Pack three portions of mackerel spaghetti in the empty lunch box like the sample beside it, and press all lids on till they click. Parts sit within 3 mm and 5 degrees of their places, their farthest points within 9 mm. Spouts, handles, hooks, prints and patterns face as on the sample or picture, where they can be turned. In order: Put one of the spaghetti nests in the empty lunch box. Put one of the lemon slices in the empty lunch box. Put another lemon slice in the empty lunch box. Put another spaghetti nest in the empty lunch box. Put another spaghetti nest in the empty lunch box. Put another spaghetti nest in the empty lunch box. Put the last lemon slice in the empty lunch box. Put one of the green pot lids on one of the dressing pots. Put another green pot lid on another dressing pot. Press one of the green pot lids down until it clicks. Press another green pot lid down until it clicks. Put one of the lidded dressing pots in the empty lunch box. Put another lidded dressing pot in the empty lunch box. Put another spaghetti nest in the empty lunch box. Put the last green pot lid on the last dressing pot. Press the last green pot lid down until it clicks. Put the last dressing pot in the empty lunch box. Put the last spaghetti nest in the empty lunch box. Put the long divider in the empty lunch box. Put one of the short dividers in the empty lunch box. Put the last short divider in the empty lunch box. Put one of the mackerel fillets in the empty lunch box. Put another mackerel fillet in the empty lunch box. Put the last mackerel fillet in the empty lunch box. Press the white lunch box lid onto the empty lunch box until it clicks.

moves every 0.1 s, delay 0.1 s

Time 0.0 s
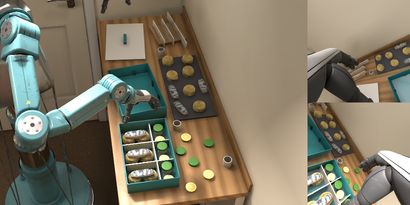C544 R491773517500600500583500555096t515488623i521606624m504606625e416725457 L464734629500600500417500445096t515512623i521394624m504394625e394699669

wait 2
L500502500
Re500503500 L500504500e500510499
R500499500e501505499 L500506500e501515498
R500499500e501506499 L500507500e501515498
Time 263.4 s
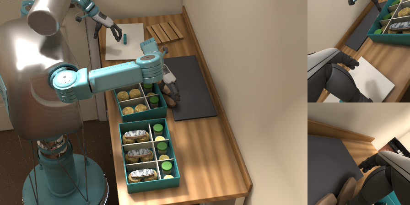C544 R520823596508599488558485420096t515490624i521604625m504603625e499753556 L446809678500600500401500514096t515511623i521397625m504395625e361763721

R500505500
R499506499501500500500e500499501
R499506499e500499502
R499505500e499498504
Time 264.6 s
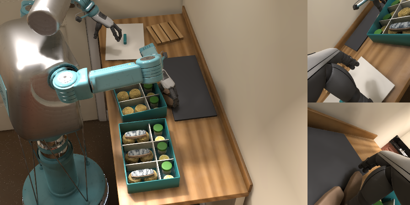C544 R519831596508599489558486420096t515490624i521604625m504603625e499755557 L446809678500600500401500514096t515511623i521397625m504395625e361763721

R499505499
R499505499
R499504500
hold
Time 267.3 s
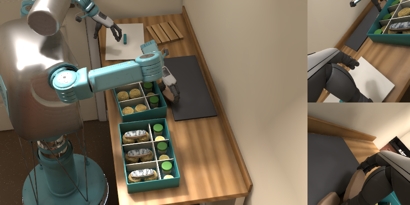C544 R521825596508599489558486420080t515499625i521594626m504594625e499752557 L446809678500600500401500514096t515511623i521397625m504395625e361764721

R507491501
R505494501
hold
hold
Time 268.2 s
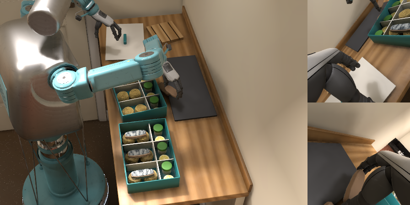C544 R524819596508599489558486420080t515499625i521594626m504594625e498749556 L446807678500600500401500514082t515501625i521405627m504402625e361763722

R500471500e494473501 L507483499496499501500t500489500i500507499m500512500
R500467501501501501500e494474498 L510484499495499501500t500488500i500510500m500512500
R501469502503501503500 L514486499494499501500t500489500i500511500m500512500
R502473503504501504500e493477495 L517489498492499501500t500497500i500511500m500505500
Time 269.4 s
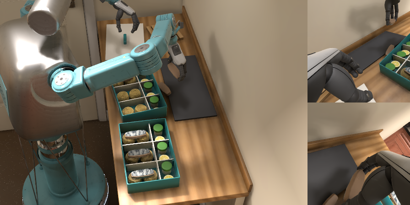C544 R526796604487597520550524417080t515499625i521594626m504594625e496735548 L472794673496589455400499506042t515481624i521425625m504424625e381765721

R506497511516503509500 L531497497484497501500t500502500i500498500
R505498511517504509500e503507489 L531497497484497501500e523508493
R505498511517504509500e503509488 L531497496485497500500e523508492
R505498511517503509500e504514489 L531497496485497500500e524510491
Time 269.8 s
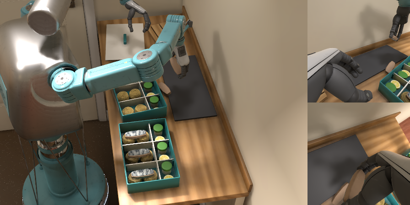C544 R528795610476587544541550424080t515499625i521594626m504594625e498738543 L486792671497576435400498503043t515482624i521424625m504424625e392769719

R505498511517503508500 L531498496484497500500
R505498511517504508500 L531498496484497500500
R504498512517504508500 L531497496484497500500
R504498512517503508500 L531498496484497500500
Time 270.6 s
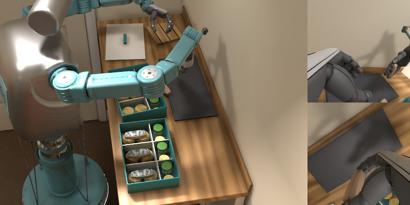C544 R531792622466547582518588456080t515499625i521594626m504595625e500751535 L513789666503538407400498496044t515483624i521424625m504424625e414779706

R504499513518503507500 L526498495486497499500
R504499513518504506500 L524499494488497500500
R503499511516504506500 L521499492490498500500
R503499511515503505500e499513496 L518499489491498499500
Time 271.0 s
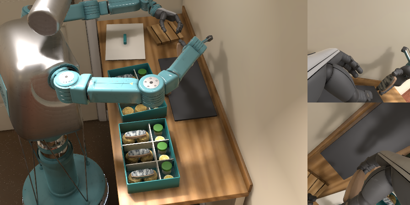C544 R533790628467521592507598480080t515499625i521594626m504595625e501758532 L524787664506519402400497493044t515483624i521424625m504424625e425782695

R503500510513503504500 L516500486493498499500
R502500508511502503500 L513501484494499500500
R502500506509502503500 L510500482496499500500
R502500505507502502500 L508501481497499500500
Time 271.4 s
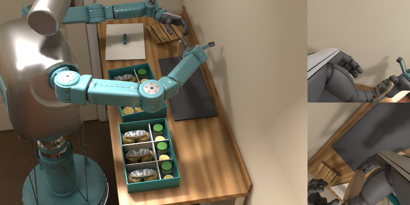C544 R534789632470502595501600498080t515499625i521594626m504595625e501764531 L530787657508509401400497492044t515483624i521424625m504424625e432781685

R501500503504501501500 L505501482
L503501485
L501501487
R499500500 L501501490
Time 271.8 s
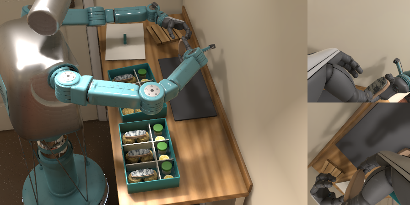C544 R535789633471497596499600503080t515499625i521594626m504595625e500767531 L532787650509507401400497491044t515483624i521424625m504424625e433783683

L500500495
hold
hold
hold
L500502492499500498500e498503501
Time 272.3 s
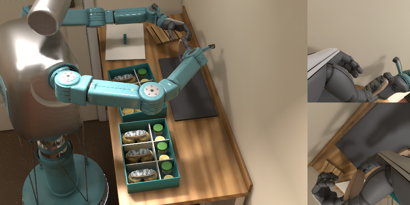C544 R535789633471497596499600503080t515499625i521594626m504595625e500767531 L532787648509507401400497491044t515483624i521424625m504424625e433784683

L501503483498499498500
L501503477499499498500
L501502476499499499500
L501502480
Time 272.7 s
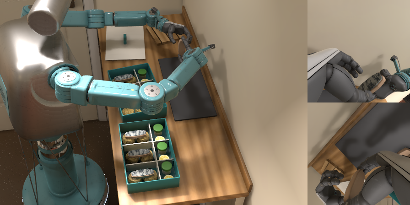C544 R535789633471497596499600503080t515499625i521594626m504595625e500767531 L533788642510505401400500490044t515483624i521424625m504424625e432787683

L502501487
L501500493
hold
hold
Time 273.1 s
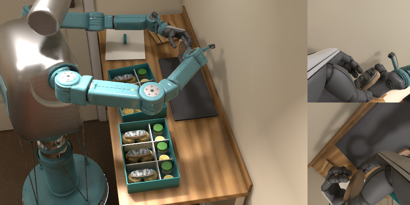C544 R535789633471497596499600503080t515499625i521594626m504595625e500767531 L533789636510505401401500490044t515483624i521424625m504424625e432789681

hold
Lt500497500i500502500m500503500
Lt500491500i500508500m500508500
Lt500494500i500506500m500505500
Lt500495500i500502500m500501500
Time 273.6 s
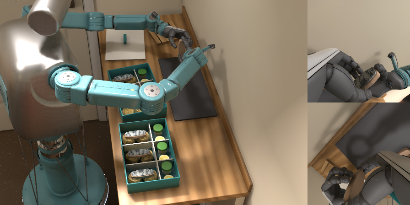C544 R535789633471497596499600503080t515499625i521594626m504595625e500767531 L533789636510505401401500490035t515478624i521428625m504429625e432789681

Lt500493498i500503499m500502499
Lt501491498i500505499
Lt501491498i500506499m500504499
Li500506499
Lm500504499
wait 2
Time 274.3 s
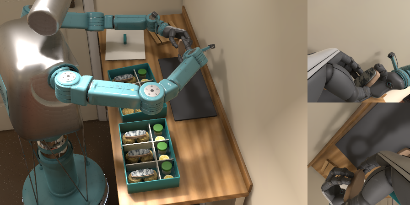C544 R535789633471497596499600503080t515499625i521594626m504595625e500767531 L533789636510505401401500490028t515474624i521431625m504430625e432789681

Rt500504500i500497500m500498500
Rt499500500i500499500m500499500
Rt500499500i500501500m500501500
Rt500499500i500502500m500502500
Rt500499500i500502500m500503500
Rt500498500i500502500m500503500
Rt500493499i500507499m500508500
Ri500507499m500507500
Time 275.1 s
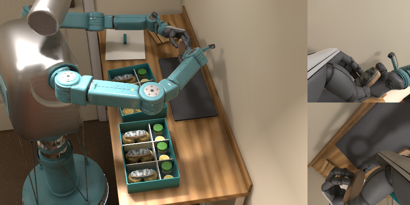C544 R535789633471497596499600503088t515495624i521598626m504599625e500767531 L533789636510505401401500490027t515473624i521431625m504431625e432789681

Rm500505500
Rm500501500
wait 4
R501500495
R504501486
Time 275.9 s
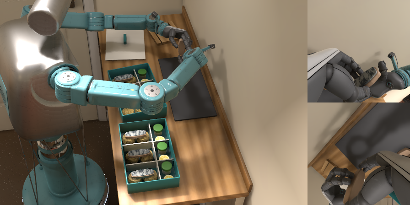C544 R535789633471497596499600503096t515489623i521604625m504605625e500767531 L533789636510505401401500490027t515473624i521432625m504431625e432789681

R507501475499499500500
R509501466496499499500
R509502466491499497500
R505503475486498496500
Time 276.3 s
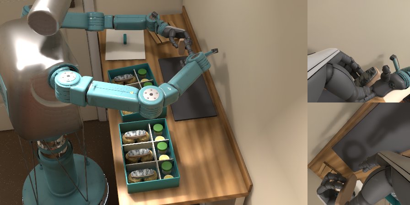C544 R537789623471500596500600500096t515489623i521604625m504604625e500766525 L533789636510505401401500490027t515473624i521432625m504431625e432789681

R502503483481497494500 L500500503
R500504487475496492500e502473511 L499500508
R500505487471496490500e502470517 L497499513501501499500
R500505488470496489500 L495500517503502500500
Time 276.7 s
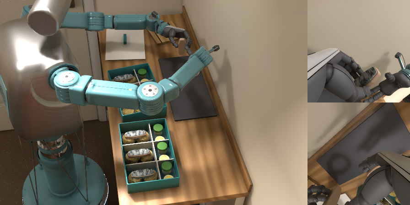C544 R539792614468528591509596474096t515489623i521604625m504604625e500759525 L533789637510505401401500490027t515473624i521432625m504431625e432789682

R499505488471496488500 L493500515504503500500
R499506487471496488500 L493501509505504500500
R498506488471495488500 L492500502507506500500
R498507489471495488500 L490501496509508500500
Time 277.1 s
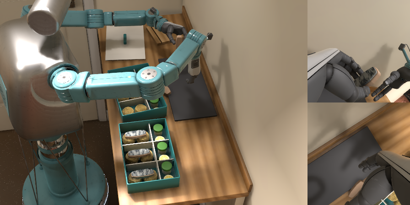C544 R539796607472568567527573437096t515489623i521604625m504604625e500749534 L530789643506510401400500494027t515473624i521432625m504431625e431786684

R498507489471496487500e497483528 L487502491511509500500
R497508489472496486500 L485502488512511499500
R497507490474496487500 L483503486513512498500
R498507492477497489500 L483503485514513497500
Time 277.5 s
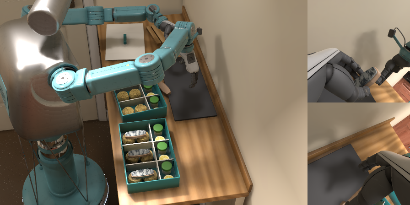C544 R538800601485594531542534416096t515489623i521604625m504604625e499742544 L524790640493525403400501507027t515473624i521432625m504431625e432783685

R498506493482497491500 L483503485514513497500
R498505495487498493500 L483503484514513496500
R499503496492499495500 L482503483514512495500e501489504
L482503484513512495500e501488504
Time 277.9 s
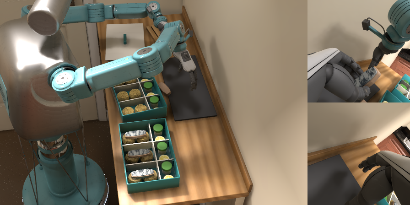C544 R538803597498600503548504412096t515489623i521604625m504604625e497741552 L516792634477545414404502526027t515473624i521432625m504431625e433779686

L482503485513513494500
L482503484513513493500
L482503483512513493500
L482503484512512493500
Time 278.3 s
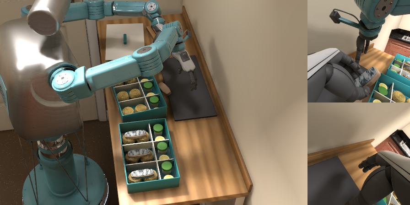C544 R538803596500600500549500413096t515489623i521604625m504604625e497741553 L508795627467563430410503544027t515473624i521432625m504431625e433775687

L481504484512512492500
L481504484511513491500
L481503484510513490500
L481503483510512490500
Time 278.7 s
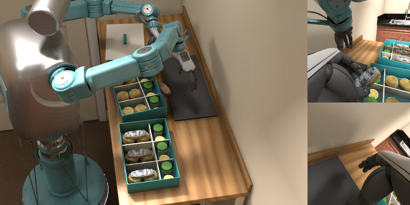C544 R538803596500600500549500413096t515489623i521604625m504604625e497741553 L500797621465578448421504561027t515473624i521432625m504431625e433772688

L481504484510512490500
L480504484509513489500e500492502
L480504484508513489500t500492499i500506499
L480504484508512488500
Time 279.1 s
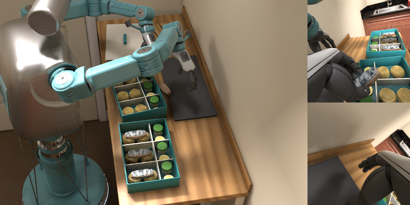C544 R538803596500600500549500413096t515489623i521604625m504604625e497741553 L492799615470590467434506575027t515473624i521432625m504431625e433770689

L480504484507512488500
L480504484506512488500t500491498m500504500
L481504486505512489500
L483503487505510490500
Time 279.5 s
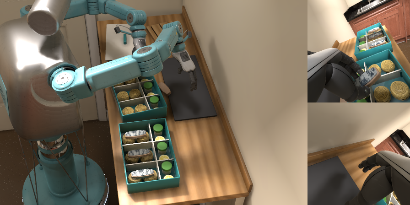C544 R538803596500600500549500413096t515489623i521604625m504604625e497741553 L484801608483597482450507586027t515473624i521432625m504431625e433768690

L485504489504509490500
L487506490503508491500
L489510492502507493500e499501501
L490514493502506494500e499503501
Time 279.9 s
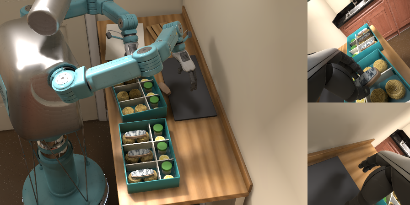C544 R538803596500600500549500413096t515489623i521604625m504604625e497741553 L478803604495599490464508593026t515473624i521432625m504431626e433768690

L492519495501504495500e499508501
L495524497500503497500e498512501
L498524498e498513500
L499521499
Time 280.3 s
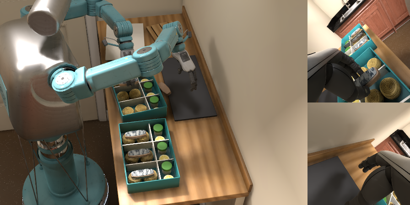C544 R538803596500600500549500413096t515489623i521604625m504604625e497741553 L475811601502600492471509595026t515473624i521432625m504431626e432771690

R500500500 L500517500
L500513500
L500509500
Lt501491498i499506499
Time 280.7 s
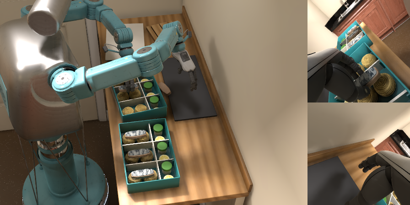C544 R538803596500600500549500413096t515489623i521604625m504604625e497741553 L474819601502600491472509595026t515473624i521432625m504431626e431775690

hold
hold
L500506501501499500500
L500512501501497500500
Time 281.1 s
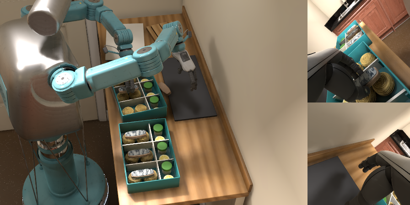C544 R538803596500600500549500413096t515489623i521604625m504604625e497741553 L474820601502600491472509595026t515473624i521432625m504432626e431776690

L500513500500497499500
L499509500500498499500
L499505500500499500500
hold
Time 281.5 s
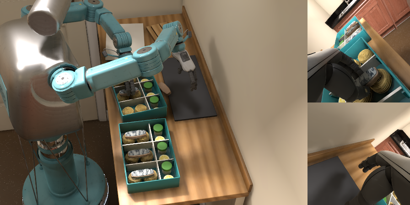C544 R538803596500600500549500413096t515489623i521604625m504604625e497741553 L474825601503600492468508594026t515473624i521432625m504432626e430778690

hold
hold
L500500500t501495499i500503499m500502499
R499501501 L500501500t501500500i500501500m500501500
R496504503499500500500 L500502500t500501500i500499500m500499500
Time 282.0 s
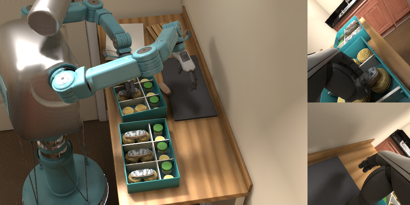C544 R538803596500600500549500413096t515489623i521604625m504604625e497741553 L474825601503600492468508594027t515473624i521432625m504432626e430779690

R491508507498500500500 Lt499502500i500498500m500498500
R486513512497501500500 Lt499502500i500497500m500497500
R481517517497501500500 L500498500t500502500i500497500m500497500
R477521520497502500500e495508525 L500489501500499500500t500505500i500496500m500496500
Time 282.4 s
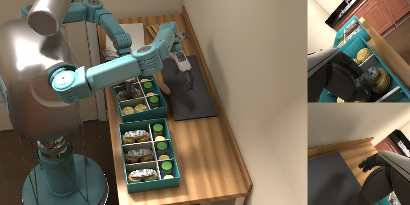C544 R533807600500600497548498412096t515489623i521604625m504604625e497743556 L474826601503600492468508594032t515476624i521429625m504429626e430779690

R474523522496502500500e493511529 L500479504500498500500t500504500
R475523522496502500500 L498472510500495500500
R477521520496501500500 L498469518501492500500
R481518517497501500500 L497474527501488501500
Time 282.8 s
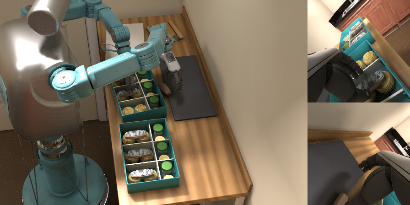C544 R523817609500600491546493411096t515489623i521604625m504604625e494748568 L474816604503600492463508592039t515480624i521426625m504426626e430774692

R484515514498501500500 L495480536501483501500
R487511511498501500500 L494487546502478501500e471485531
R491508508 L493492553502474501500e464487533
R495505504 L492495558502472502500e459491532
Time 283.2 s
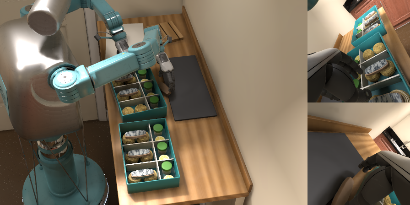C544 R516823614500599488544489411096t515489623i521604625m504604625e491754576 L472809622504600496439506579039t515480624i521426625m504426626e421768703

L492496559501472502500e458493526
R500499500500500500500 L493496559501472502500
L493496556502473502500
L494497549502476503500
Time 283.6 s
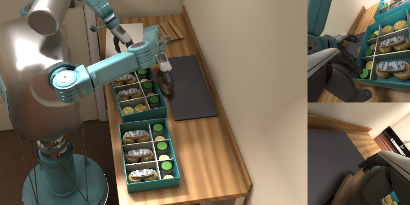C544 R515823615500599488544489411096t515489623i521604625m504604625e491755577 L468807647503600498412503547039t515480624i521426625m504426626e402764715

L495497541501480502500
L496498531500485501500
R500500500 L497499522501490501500
L499499512501495501500
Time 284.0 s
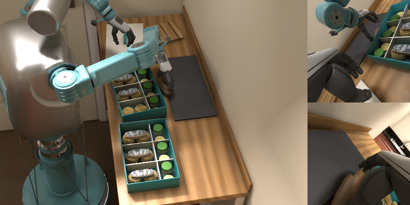C544 R515823615500599488544489411096t515489623i521604625m504604625e491755577 L466806663500600500402500521039t515480624i521426625m504426626e390763720

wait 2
L500500500500500500500
hold
R500502500t501499500i500502500m500502500
R500505500
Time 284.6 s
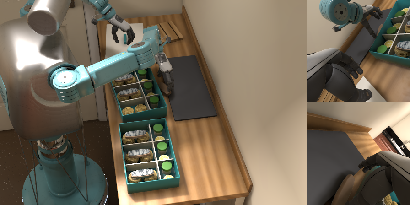C544 R516824615500599488544489411096t515489623i521604625m504604625e491755577 L466805665500600500402500519039t515480624i521426625m504426626e389763720

R500506500
R500506500500499500500
R500506500
R500506500
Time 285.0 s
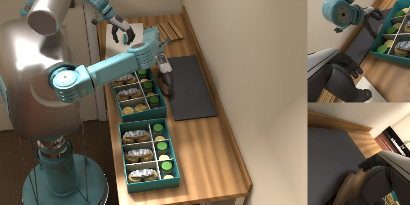C544 R516826615500599488545489411096t516488623i521604625m504606625e491756577 L466805665500600500402500519039t515480624i521426625m504426626e389763720

R500506500
R500506500
R500506500500499500500
R501506500
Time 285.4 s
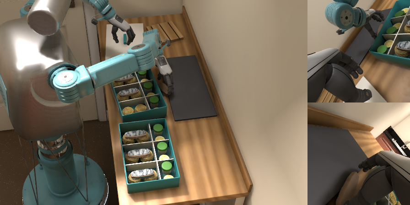C544 R515828615500599488545489411096t516488623i521604625m504606625e491758578 L466805665500600500402500519039t515480624i521426625m504426626e389763720

R500506500
R500505500
R500505500
R500506500500499500500
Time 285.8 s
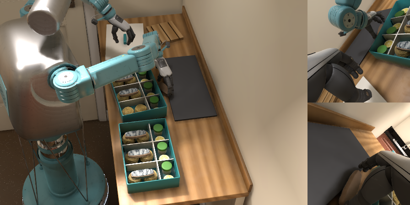C544 R516831615500599488546489412096t516488623i521604625m504606625e490759578 L466805665500600500402500519039t515480624i521426625m504426626e389763720

R500506500
R500505500
hold
hold
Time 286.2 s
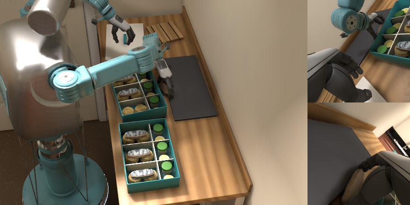C544 R516833615500599488547489412096t516488623i521604625m504606625e490761578 L466805665500600500402500519039t515480624i521426625m504426626e389763720

hold
Rt500505501i500495501m500495500
Rt499510501i500489501m500490500
Rt499510501i500489500m500488500
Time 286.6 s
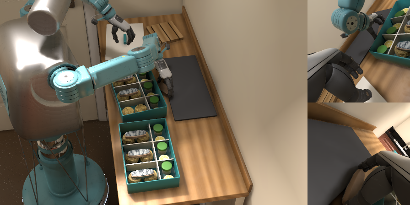C544 R516833615500599488547489412096t516490624i521601626m504604625e490761578 L466805665500600500402500519039t515480624i521426625m504426626e389763720

Rt500502501i500502499m500501500
Rt500504501m500504500
Rt501508502i500502501m500503500
Rt500514501i500493502m500495500
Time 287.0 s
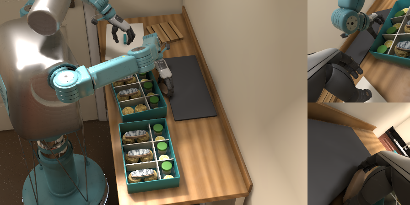C544 R516833615500599488547489412090t515496625i521601625m504601625e490761578 L466805665500600500402500519039t515480624i521426625m504426626e389763720

hold
Rt499494499i500498499m501500500
Rm501500500
hold
